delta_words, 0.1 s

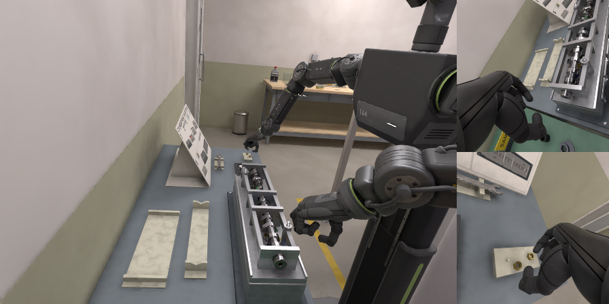R 169 560 1333, -1 100 0, -76 -1 65, 14, tips 14 20 91, 14 59 92, 5 37 62, -8 34 56, -18 33 50. L 183 329 387, 0 100 0, 80 0 -60, 12, tips 14 -22 91, 14 -57 91, 5 -36 62, -8 -34 56, -18 -33 50. Base. Camera 1454, 3 40 92, 100 -8 0

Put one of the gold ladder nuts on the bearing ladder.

R left 2 down 23 near 1 ccw 6 open 1t500499500i500500500m500500501r500500500l501500500 L right 0 close 1t500500500i500500500m500500500r500500500l500500500 B500500500
